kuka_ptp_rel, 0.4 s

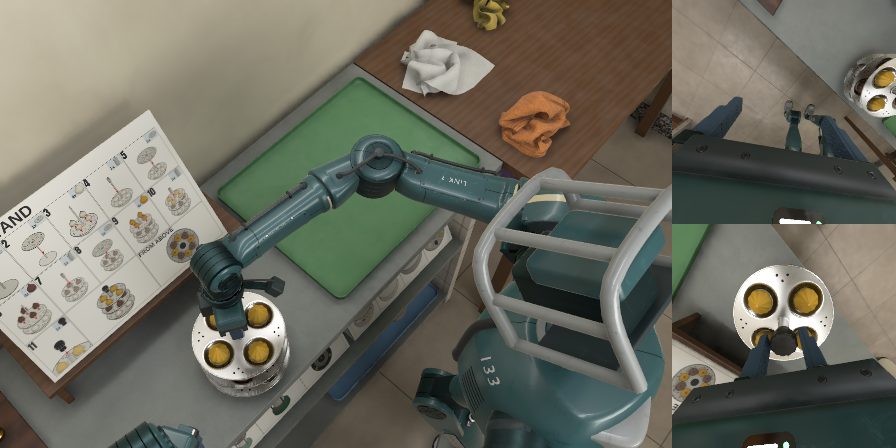R joints 98 3 -99 60 101 -87 -156, 543 10 191, 0 0 -100, -53 85 0, 40. L joints 112 52 -97 86 103 -101 35, 495 308 303, 0 0 -100, 0 -100 0, 110. Torso joints 397. Base. Camera 232 401 1292, 15 -49 -86, -96 -28 -1

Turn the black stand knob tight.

R: PTP_REL {A1 -0.20, A2 0.03, A3 -0.08, A4 -0.07, A5 -0.18, A6 0.11, A7 -0.13}
R: GRIP(27.5)
